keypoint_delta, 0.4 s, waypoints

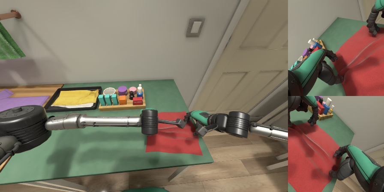R 239 471 265, -1 100 1, -27 -1 96, 51, tips 14 14 124, 24 80 126, 6 80 125, -10 40 66, -21 39 59. L 42 468 275, -1 100 1, -8 1 -100, 60, tips 15 -10 124, 24 -84 125, 6 -84 125, -10 -40 66, -21 -39 59. Base. Head -5 36. Camera 1281, 1 70 71, 100 -1 0

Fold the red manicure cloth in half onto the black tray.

R499499499504501487496501514t501493500i500507500m500507500r500501500l500500500 L499499499500500495501500504t500502500i500498500m500497500r500500500l500500500 B500500500 E500500
